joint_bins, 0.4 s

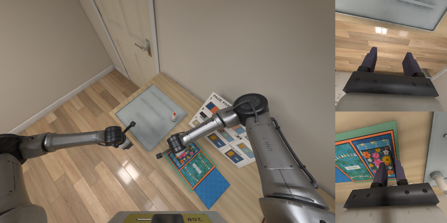R joints 75 15 -126 118 58 -65 -15, 291 -47 91, -2 -3 -100, 78 63 -4, 22. L joints 64 57 -108 125 -127 68 -148, 330 250 110, 0 0 -100, -71 -70 0, 64. Torso joints 535. Base. Head 0 66. Camera 220 0 801, 41 0 -91, 0 -100 0

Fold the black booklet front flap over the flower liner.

92 160 123 157 16 112 159 98 128 128 128 127 128 128 128 174 129 128 128 128 128 128
